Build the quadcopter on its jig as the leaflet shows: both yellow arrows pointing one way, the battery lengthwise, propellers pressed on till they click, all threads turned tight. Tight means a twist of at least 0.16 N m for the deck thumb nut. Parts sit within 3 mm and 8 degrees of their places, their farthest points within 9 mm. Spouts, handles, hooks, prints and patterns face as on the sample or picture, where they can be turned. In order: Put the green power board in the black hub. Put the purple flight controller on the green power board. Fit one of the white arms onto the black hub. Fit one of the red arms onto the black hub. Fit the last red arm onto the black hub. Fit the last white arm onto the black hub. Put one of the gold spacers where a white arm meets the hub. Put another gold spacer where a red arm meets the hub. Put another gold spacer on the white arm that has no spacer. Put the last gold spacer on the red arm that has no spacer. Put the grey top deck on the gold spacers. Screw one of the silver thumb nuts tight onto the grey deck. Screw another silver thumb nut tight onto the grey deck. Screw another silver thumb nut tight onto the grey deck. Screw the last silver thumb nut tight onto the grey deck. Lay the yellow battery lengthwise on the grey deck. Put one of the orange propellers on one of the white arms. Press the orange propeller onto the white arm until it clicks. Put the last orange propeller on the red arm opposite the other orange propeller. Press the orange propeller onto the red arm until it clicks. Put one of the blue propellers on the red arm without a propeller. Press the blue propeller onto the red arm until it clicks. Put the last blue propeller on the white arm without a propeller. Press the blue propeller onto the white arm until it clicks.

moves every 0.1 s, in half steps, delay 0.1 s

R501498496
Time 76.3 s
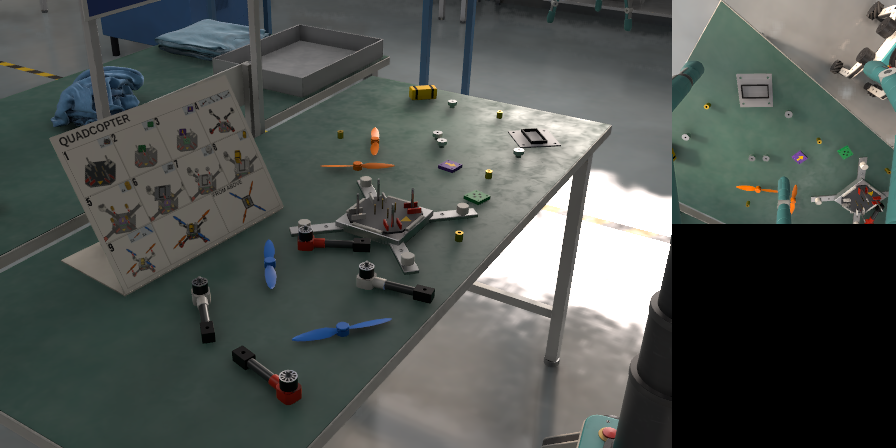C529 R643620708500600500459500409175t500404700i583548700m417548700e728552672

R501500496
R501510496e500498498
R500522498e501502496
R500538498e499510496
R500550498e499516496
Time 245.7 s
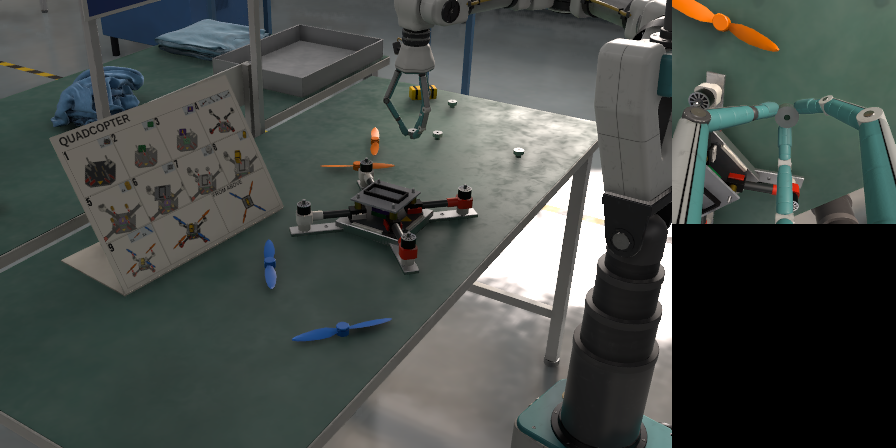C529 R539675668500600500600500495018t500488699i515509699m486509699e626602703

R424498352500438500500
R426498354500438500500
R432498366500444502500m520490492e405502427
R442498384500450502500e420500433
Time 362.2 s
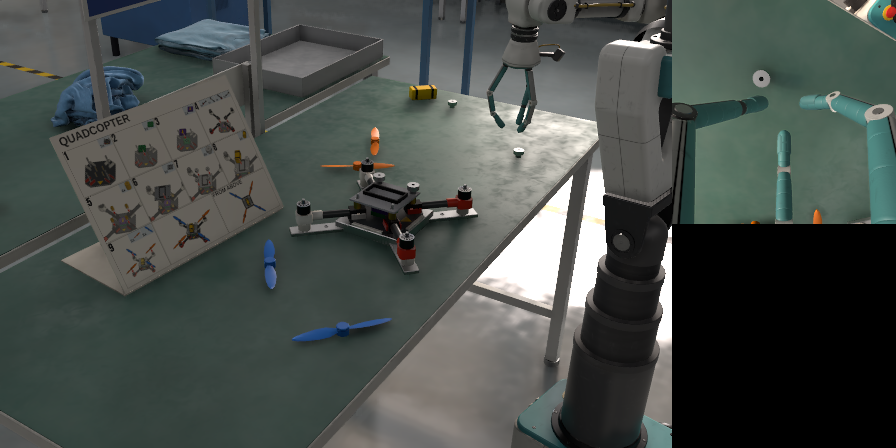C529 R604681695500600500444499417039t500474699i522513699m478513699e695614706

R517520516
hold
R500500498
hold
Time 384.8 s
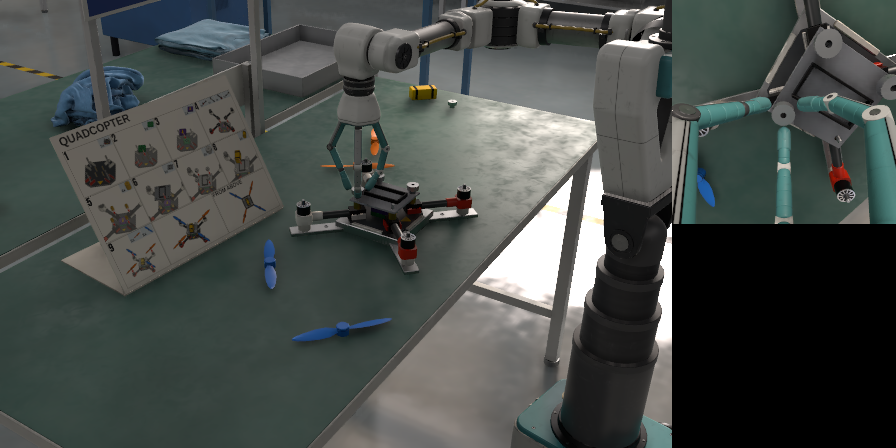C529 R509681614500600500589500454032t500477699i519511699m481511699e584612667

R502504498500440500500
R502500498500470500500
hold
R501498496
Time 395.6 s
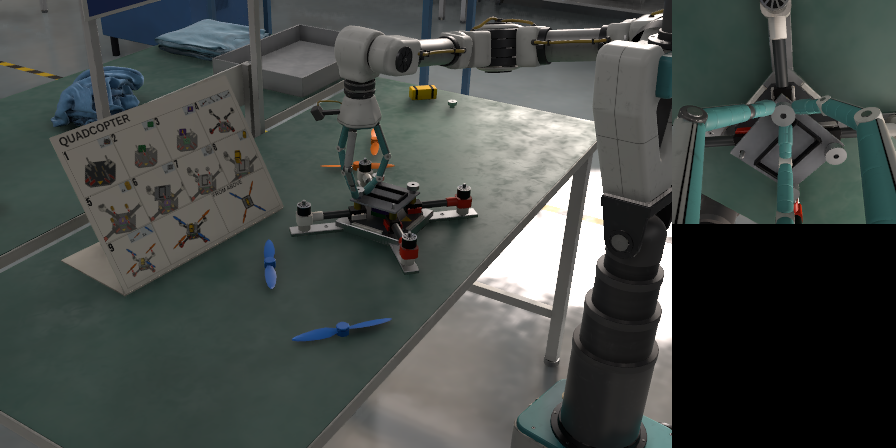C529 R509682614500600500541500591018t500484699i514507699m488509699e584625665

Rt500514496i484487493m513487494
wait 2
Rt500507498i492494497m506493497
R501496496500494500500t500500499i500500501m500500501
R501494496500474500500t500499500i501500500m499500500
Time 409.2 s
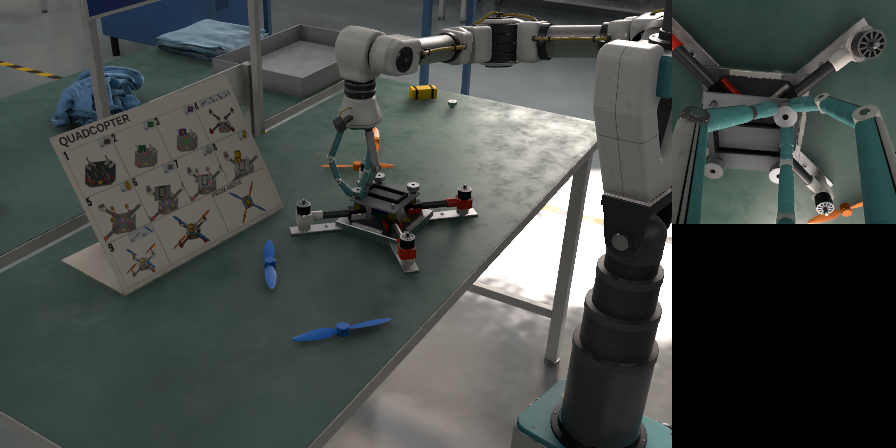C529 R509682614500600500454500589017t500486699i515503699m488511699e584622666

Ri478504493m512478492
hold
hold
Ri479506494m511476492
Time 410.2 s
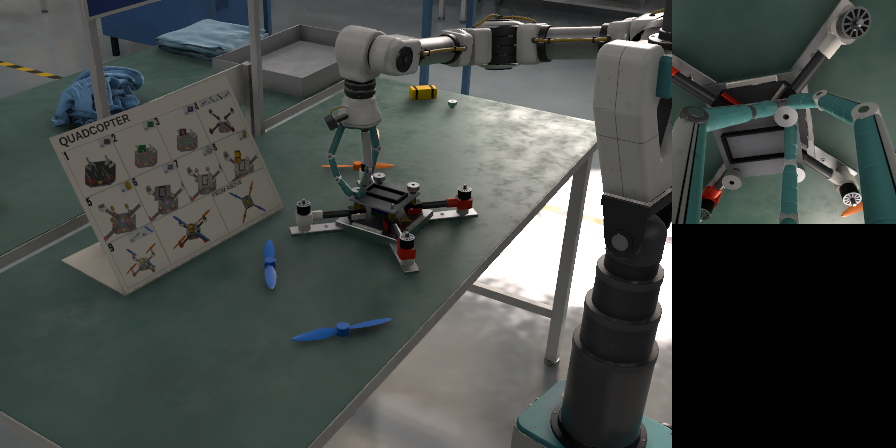C529 R509682614500600500468500595021t500485699i517501699m489515699e584623666

R500494500502398500500t500497500m497500500e499480504
R502496500500374500500t500491500i506507500m492501500
R500496500500360500500t500492500i505508500m492499500
R500496498500356500500t500494500
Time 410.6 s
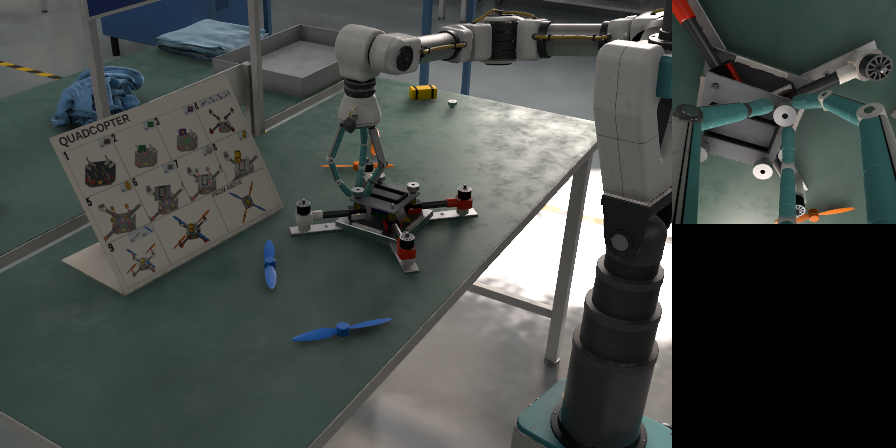C529 R509682614500600500422500562032t500478699i521507699m482515699e584621666

R500498498500354500500i501503500m498498500e500482502
R500500498500366500500i500502500m499499500
R500502498500388500500
R502504498500422500500
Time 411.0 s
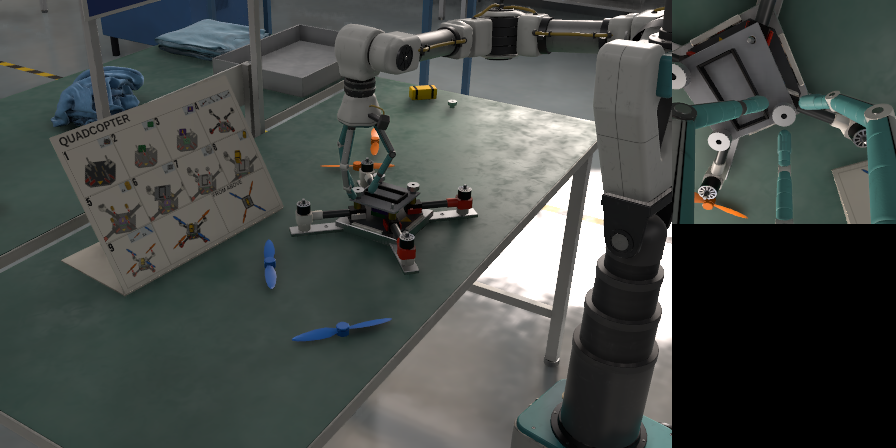C529 R509682614500600500401500487038t500474699i522512699m478513699e584618667

R500502498502456500500
hold
hold
hold
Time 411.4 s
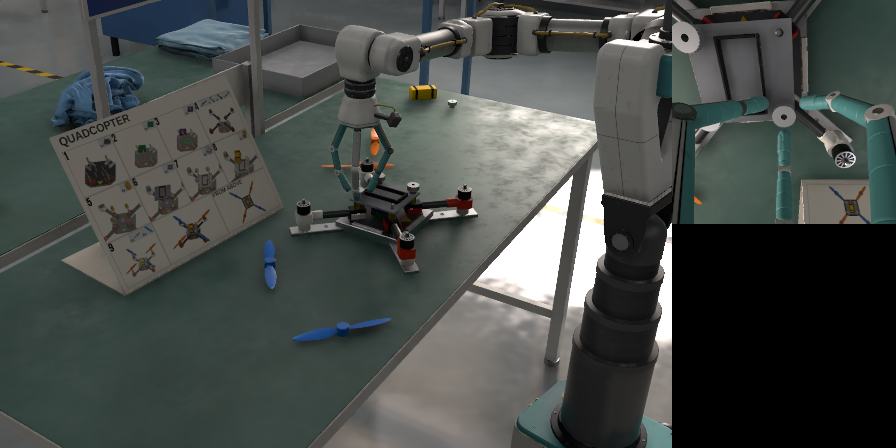C529 R509682614500600500408500462038t500475699i522513699m478513699e584617667

Rt500499501
Rt500501501i498499500m502498500
Rt500504500i496498500m504497500
Rt500505500i496498500
Rt500505500i496498500m504498500
Rt500505500i496498500m504498500
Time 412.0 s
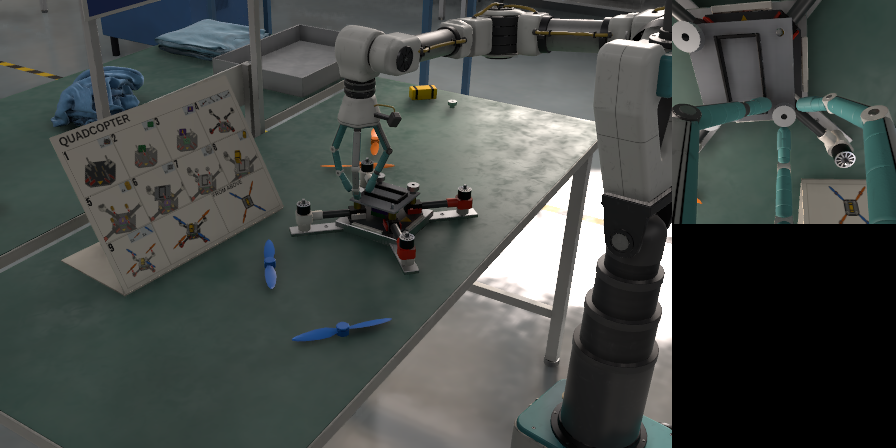C529 R509682614500600500408500462030t500479699i519511699m482510699e584617667

Rt500505500i496498500m504498500
Rt500505500i496498500m504497500
Rt500505500i496498500m499500500
Rt500504498i494497498m506496498
Rt500513495i483490493m519489493
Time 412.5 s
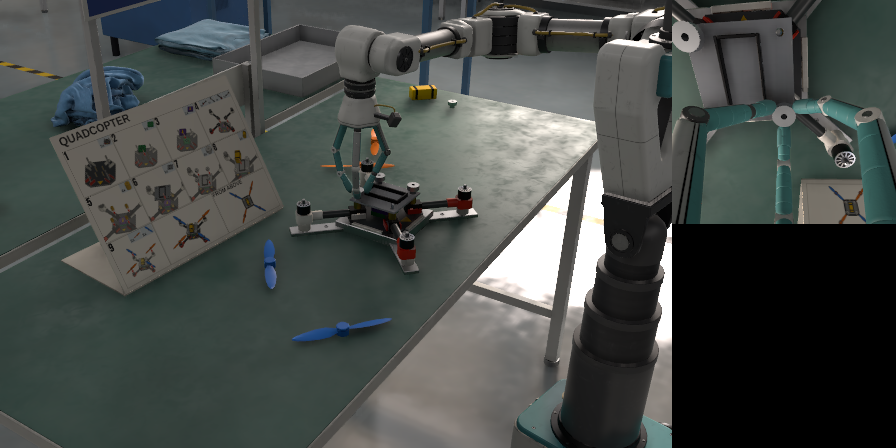C529 R509682614500600500408500462019t500485699i513508699m485509700e584617667

R500500498t500517493i479487490m524486490
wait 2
R500498498500508500500m521487491
R500498498500518500500
R501498496500532500500
R501498496500544500500
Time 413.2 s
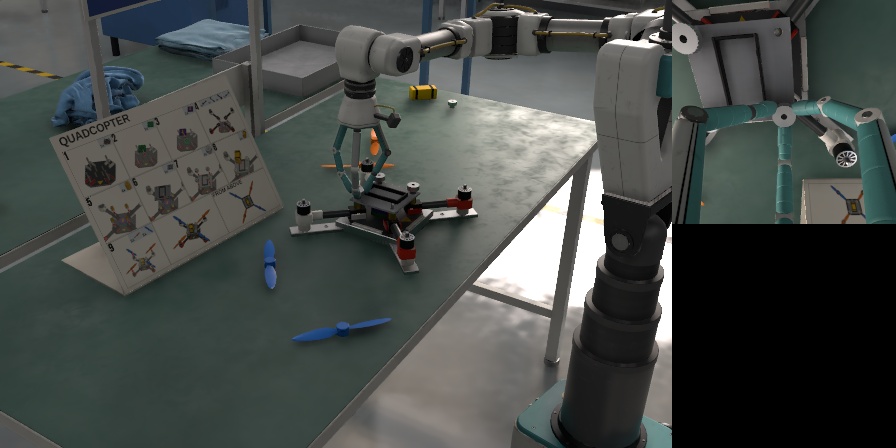C529 R509682614500600500406500465018t500485699i513508699m487509699e584617667

R501498496500552500500m520485491
R501498496500554500500t500517494i477489490m520483490
R501498496500554500500t500519493i472488489m521479489e500502500
R501498496500554500500t500522491i468488486m522476487
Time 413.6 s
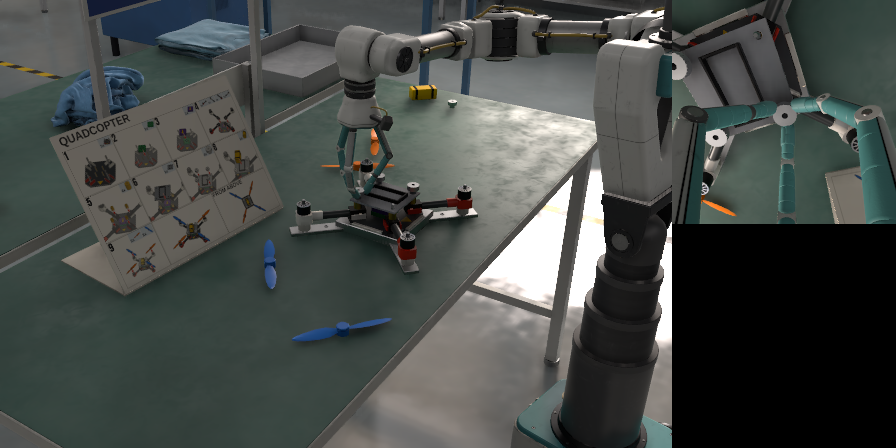C529 R509682614500600500400500491018t500485699i516505699m490512699e584619667

R501498496500546500500t500523491i465489485m522474486
R499498496500538500500i464492485m521475487
R499498494i463494485
R499498494500512500500i462495485m519475488
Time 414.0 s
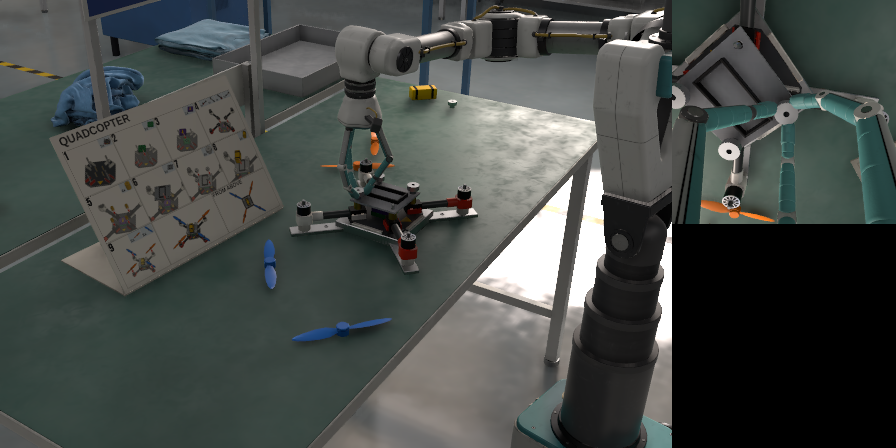C529 R509682615500600500402500518017t500486698i518503699m491510698e584619667

hold
Ri461496485m518474488
hold
Rt501522492i460497485m519474488
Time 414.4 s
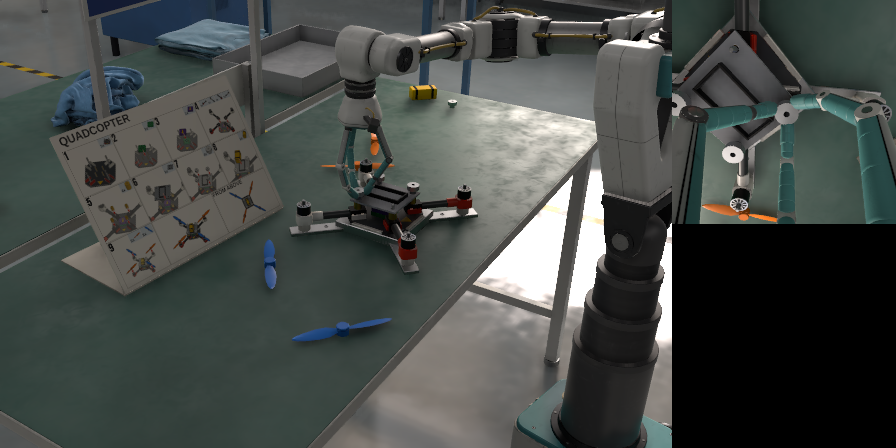C529 R509682615500600500403500523017t500486698i518504699m491509698e584619667

hold
hold
Rt500511497i481495494m511488495
Rt500499500i500499500m501501500
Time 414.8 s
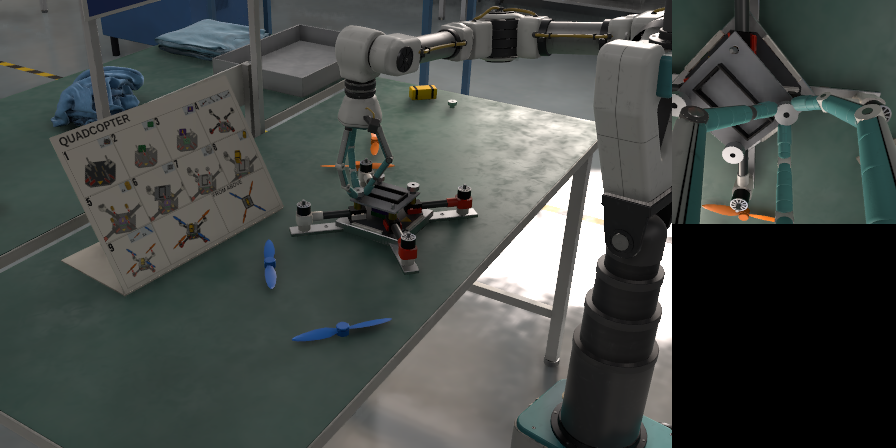C529 R509682614500600500403500522017t500487698i517505699m489507698e584619667

Ri501500500m500501500
Rt500499500i501501500m499501500
Rt500499500i501502500m499500500
R499498496t500498500i502502500m498501500
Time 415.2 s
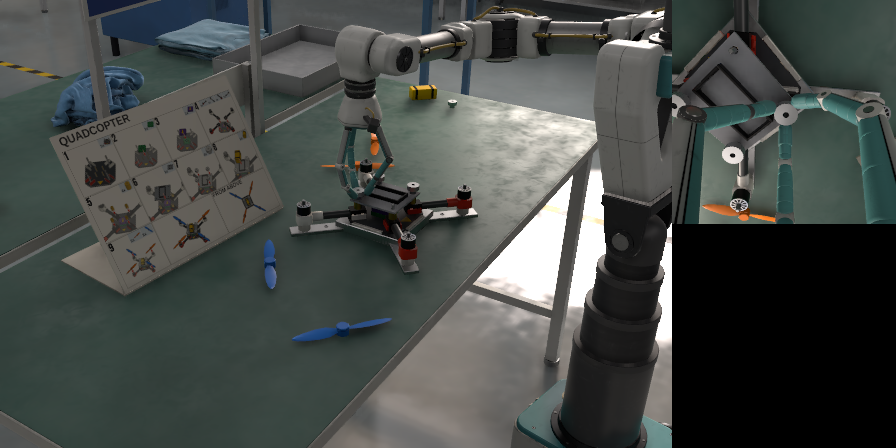C529 R509682614500600500403500523022t500484699i519505699m487509699e584619667

Rt500492500i505505500m492504500
Rt500491500i503506500m491504500
Rt500494500i501505500m494502500
hold
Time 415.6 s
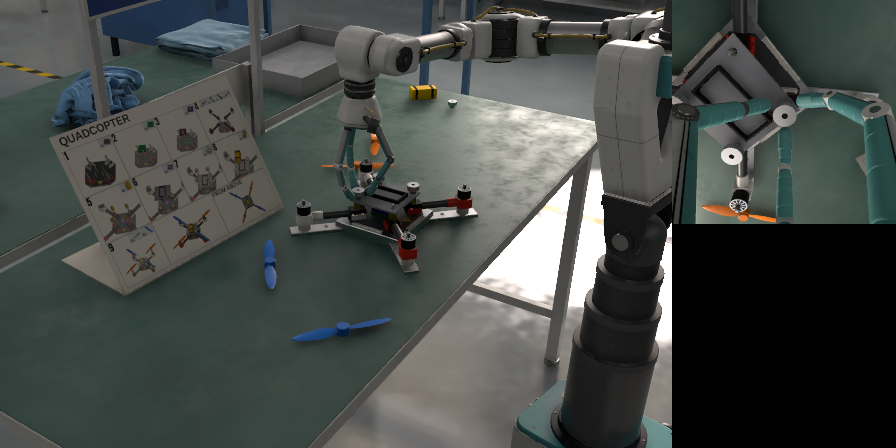C529 R509682614500600500403500523036t500476699i523510699m480513699e584619667

hold
Rt500500501
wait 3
R500490498i500501500
R500480498
R504458501
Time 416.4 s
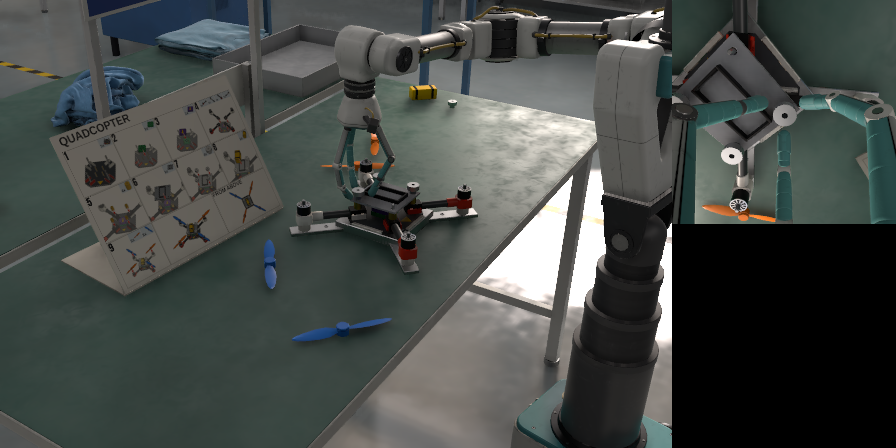C529 R509682614500600500403500523039t500474700i522513699m478513699e584619667

R511446508500498500500
R530448533500494500500
R553462558500488500500
R580480588500482500500e573496593
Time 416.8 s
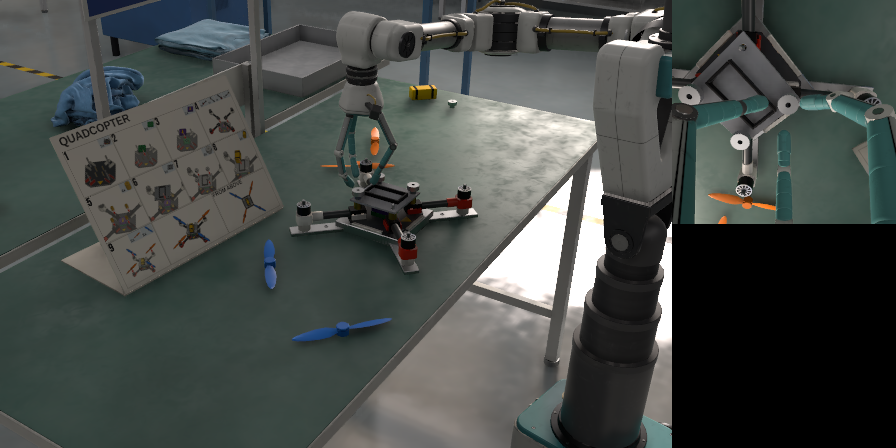C529 R510675616500600500402500522039t500474700i522513699m478513699e585616669

R596492608500478500500e596482609
R607496618500476500500e612470613
R610498621500476498500e623474607
R610498619500476498500
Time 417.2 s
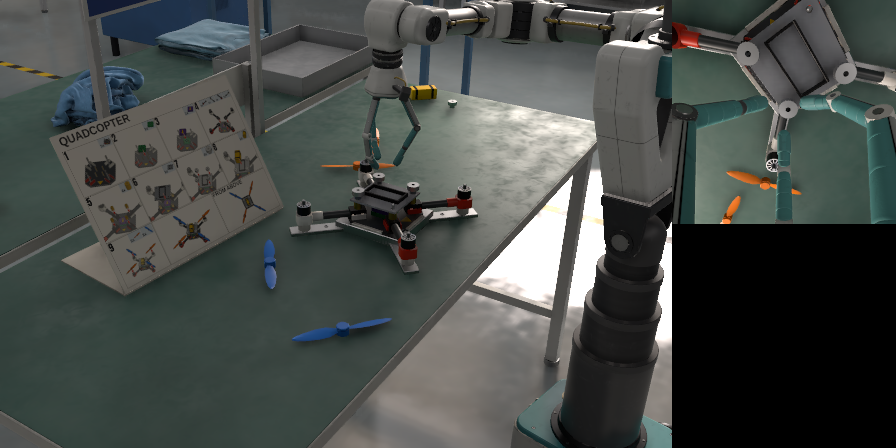C529 R524673632499600500401499511039t500474700i522513699m478513699e599613686

R610498619500474498500
R608498620500474498500
R608498620500474498500
R609500618500476498500
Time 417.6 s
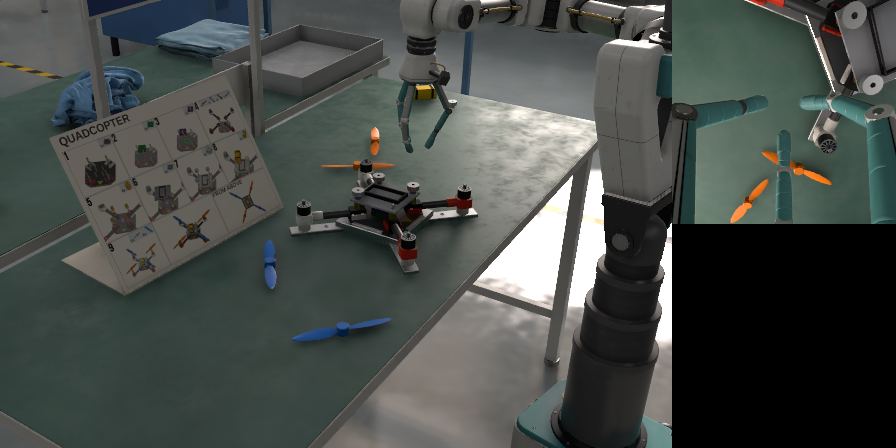C529 R542673653499600500400499496039t500474700i522513699m478513699e621612701

R609500618500476498500e646498546
R609498618500476498500
R608498620500476498500
R609498618500476498500
